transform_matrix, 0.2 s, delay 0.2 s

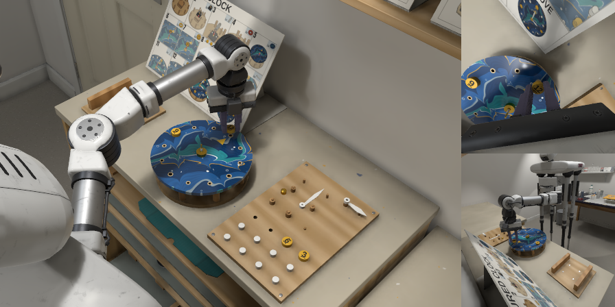R 862 138 85, 0 0 -100, 73 -69 0, 22. Base. Camera 23 -420 1020, 58 39 -72, 57 -82 2
matrix: 0.686 0.728 0.001 0.862 0.728 -0.686 -0.004 0.138 -0.002 0.003 -1.000 0.085; gripper: 0.022
base: 0.000 0.000 0.000

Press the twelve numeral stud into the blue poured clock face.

matrix: 0.686 0.728 -0.011 0.863 0.728 -0.686 -0.001 0.138 -0.009 -0.007 -1.000 0.068; gripper: 0.011
